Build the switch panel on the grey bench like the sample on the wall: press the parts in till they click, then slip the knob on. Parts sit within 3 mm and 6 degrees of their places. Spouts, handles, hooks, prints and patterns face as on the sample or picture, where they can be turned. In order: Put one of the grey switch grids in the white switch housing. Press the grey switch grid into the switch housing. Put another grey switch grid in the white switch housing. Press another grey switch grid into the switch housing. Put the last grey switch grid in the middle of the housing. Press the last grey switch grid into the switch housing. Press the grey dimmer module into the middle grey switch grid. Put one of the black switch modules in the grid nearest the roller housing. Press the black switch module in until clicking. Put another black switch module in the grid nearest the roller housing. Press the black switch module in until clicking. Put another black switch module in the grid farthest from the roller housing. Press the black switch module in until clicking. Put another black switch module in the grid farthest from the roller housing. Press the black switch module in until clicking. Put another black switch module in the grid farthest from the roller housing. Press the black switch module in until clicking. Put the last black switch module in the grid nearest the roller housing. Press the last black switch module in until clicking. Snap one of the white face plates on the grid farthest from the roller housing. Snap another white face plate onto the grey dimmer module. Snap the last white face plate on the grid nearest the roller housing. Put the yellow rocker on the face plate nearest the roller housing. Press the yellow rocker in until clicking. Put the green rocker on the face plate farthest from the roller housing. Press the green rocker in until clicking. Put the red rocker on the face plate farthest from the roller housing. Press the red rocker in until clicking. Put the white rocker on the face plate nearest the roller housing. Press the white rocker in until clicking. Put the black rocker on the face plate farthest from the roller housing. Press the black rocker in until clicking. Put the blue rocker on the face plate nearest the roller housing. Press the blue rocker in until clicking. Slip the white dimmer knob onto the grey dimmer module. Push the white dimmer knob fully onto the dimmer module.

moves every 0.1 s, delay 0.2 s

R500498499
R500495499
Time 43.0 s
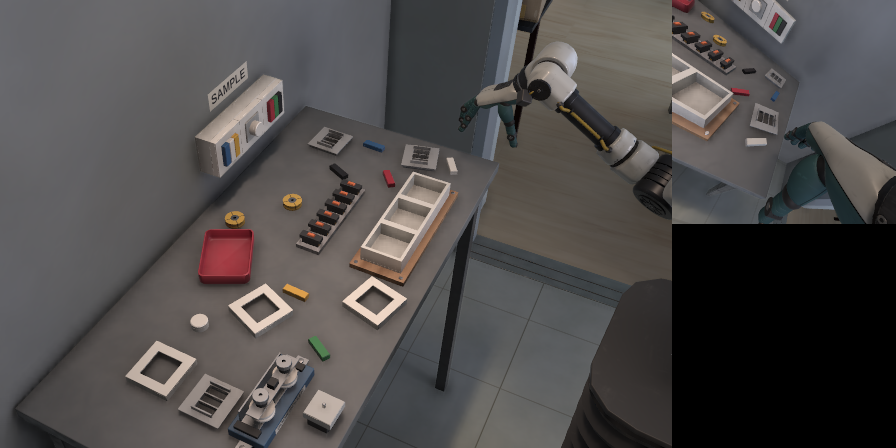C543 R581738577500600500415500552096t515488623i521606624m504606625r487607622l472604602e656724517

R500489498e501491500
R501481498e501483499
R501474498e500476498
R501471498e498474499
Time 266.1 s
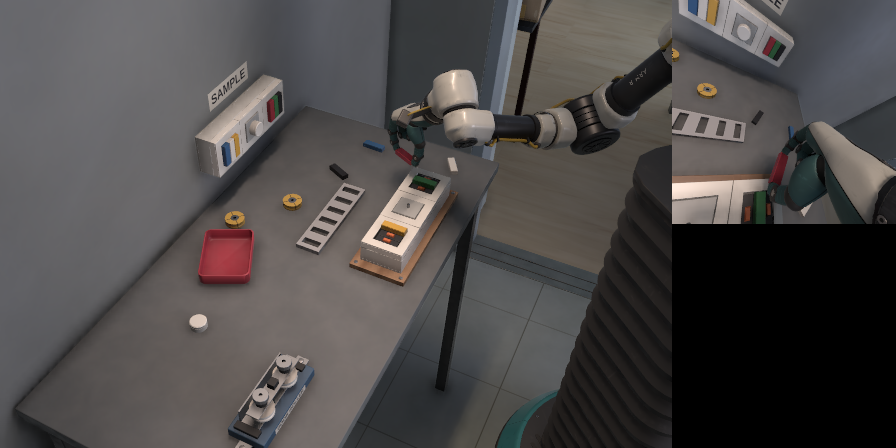C543 R536732552500600500439500579029t515516624i515575625m507545563r490542556l478542551e625712549

R511501481499481500500
R510506482500482500500
R509509484500484500500
R507512488500489500500
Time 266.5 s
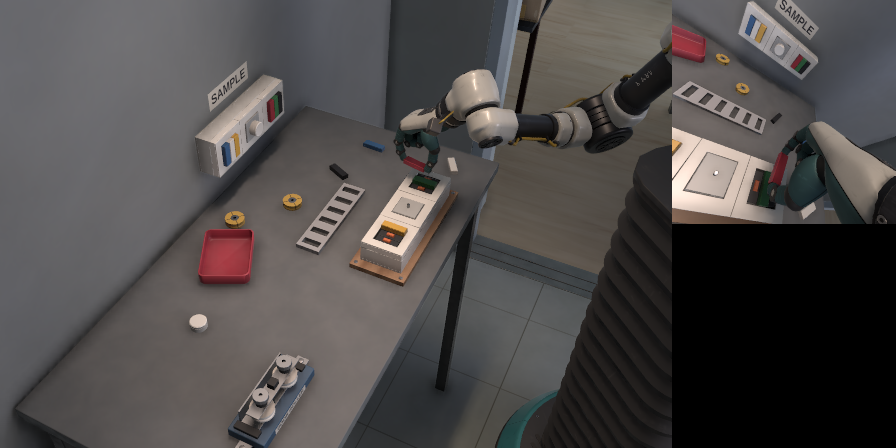C543 R540732545500600500420500560029t515516624i515575625m507545563r490542556l478542551e632713552

R504512492500493500500
R502508496
hold
hold
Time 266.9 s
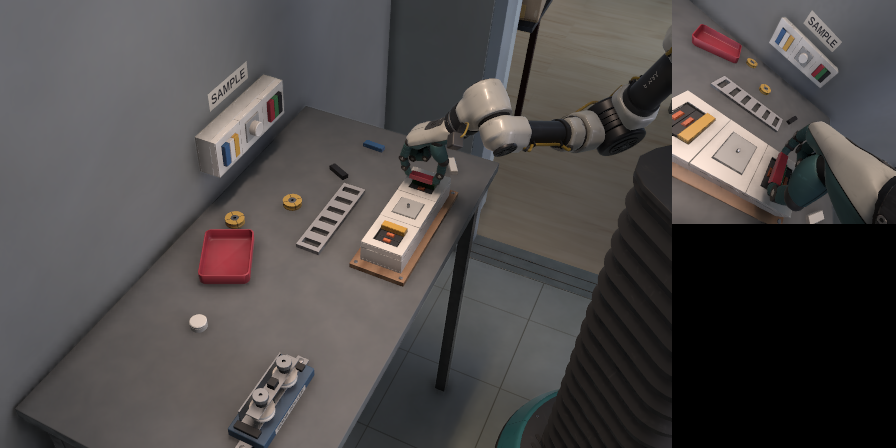C543 R543737540500600501411500546029t515516624i515575625m507545563r490542556l478542551e637714552

hold
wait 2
R499499498
hold
hold
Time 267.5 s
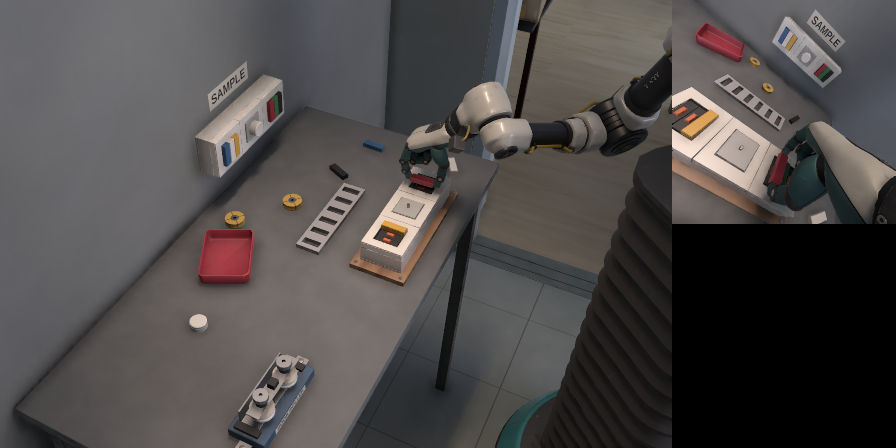C543 R543738540500600500411500545029t515516624i515575625m507545563r490542556l478542551e638715552

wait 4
R501503499
R501507499499501500500
R501509500
R501508501
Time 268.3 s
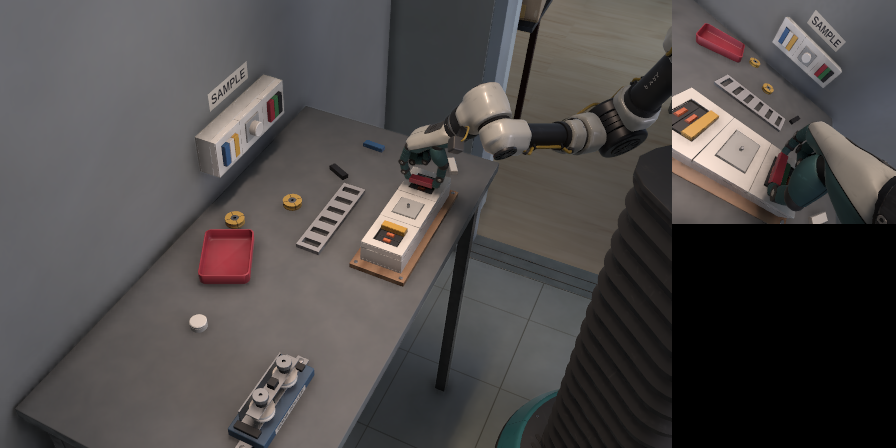C543 R543738540500600500411500545029t515516624i515575625m507545563r490542556l478542551e638715551

R501505501
hold
hold
R500499499t500505500i500495500
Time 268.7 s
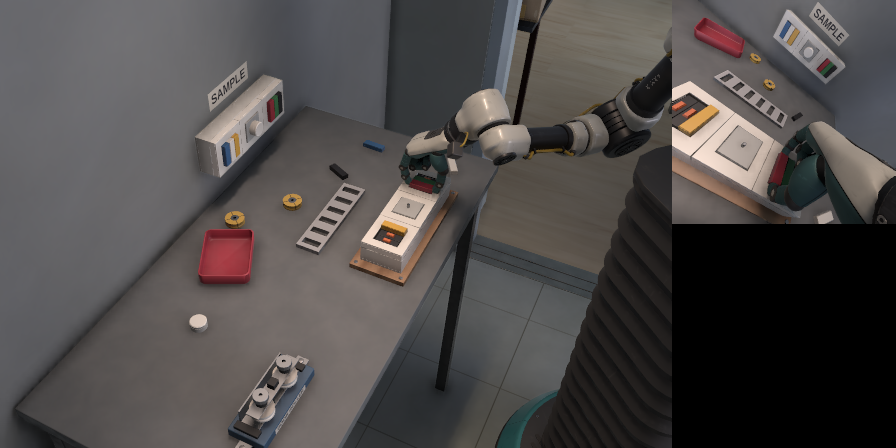C543 R543742540500600499411500546029t515516624i515575625m507545563r490542556l478542551e640715551

Rt500500501i500499500
R500498499t500498500i500502500
R500497499t500496500i500504500
R500491499t500493499i500509500m500499503r500499502l500499501
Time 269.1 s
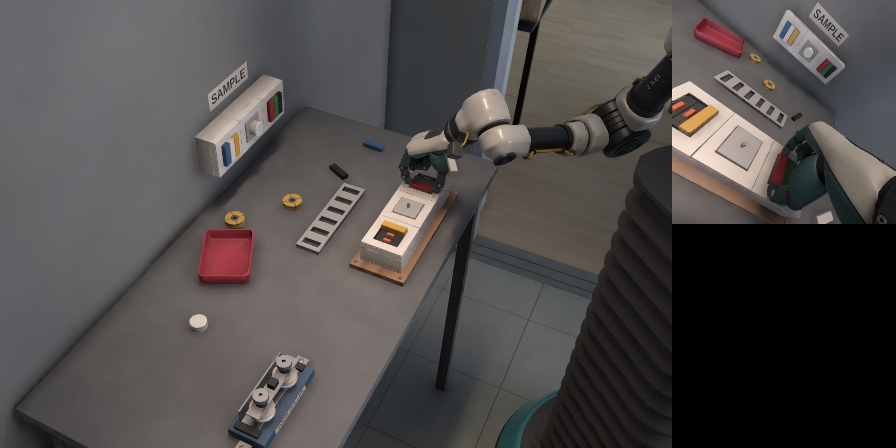C543 R543742540500600499411500546031t515514625i515577625m507545563r490542556l478542551e640715551

R498485500t500495500m500499506r500497503l500499504
R489487505501499500500i500504500m500500506r500499506l500499503
R480493510m500500506r500499504l501499505
R478501510500500500500m500500505r500500503
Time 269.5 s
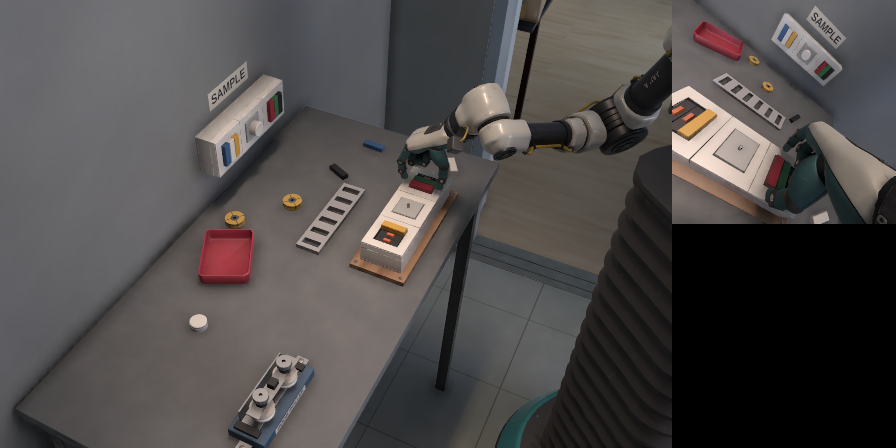C543 R542738541500600499411500546041t515509624i515585625m507544567r490540559l478540554e638714553

R483505508m500499504r500500502l501499504
R492509504r500500502l500500502
R499510501r500500502l500500502
R504512500r500500502
